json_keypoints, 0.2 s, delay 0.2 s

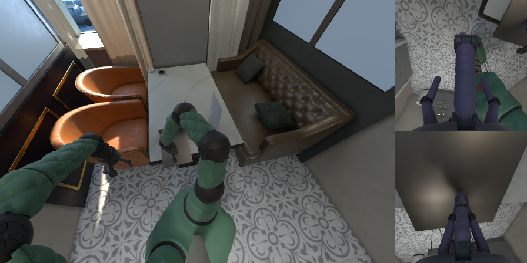R 398 -352 20, -1 -22 -98, -12 -97 22, 2. L 492 -53 286, 0 0 -100, 0 -100 0, 102. Camera 13 -62 973, 30 -48 -83, -85 -53 0
{"right": {"points": [399.1, -326.0, 136.7, 399.4, -341.9, 17.3, 396.9, -363.1, 22.1]}, "left": {"points": [492.3, -53.4, 406.3, 492.0, -114.2, 286.2, 492.0, 7.8, 286.4]}}

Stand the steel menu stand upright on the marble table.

{"right": {"points": [394.8, -322.7, 136.2, 393.8, -332.4, 15.5, 390.4, -363.5, 22.3]}, "left": {"points": [492.5, -53.6, 406.2, 492.2, -114.3, 286.1, 492.2, 7.7, 286.4]}}
